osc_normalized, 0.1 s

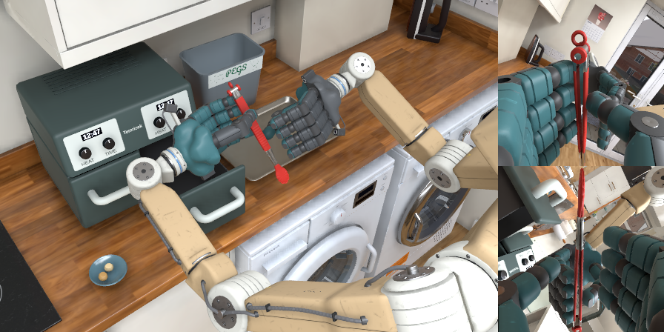R 594 17 1193, -2 97 -25, -87 10 48, 51, tips 0 -40 180, 43 36 183, 14 36 183, -14 36 183, -43 36 183. L 639 90 1249, 1 -99 12, -86 5 51, 9, tips 0 19 179, 43 -16 183, 14 -16 183, -14 -16 183, -43 -16 183. Camera -107 684 2001, 56 -46 -69, -63 -78 1

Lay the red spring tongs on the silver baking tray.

[0.000, 0.000, 0.000, 0.000, 0.000, 0.000, 0.36, 0.000, 0.000, 0.000, 0.000, 0.000, 0.000, 0.000, 0.000, 0.000, 0.000, 0.000, 0.000, 0.000, 0.000, 0.000, 0.003, 0.000, -0.001, 0.000, 0.000, 0.000, 1.00, 0.000, 0.000, 0.000, 0.000, 0.000, 0.000, 0.000, 0.000, 0.000, 0.000, 0.000, 0.000, 0.000, 0.000, 0.000]
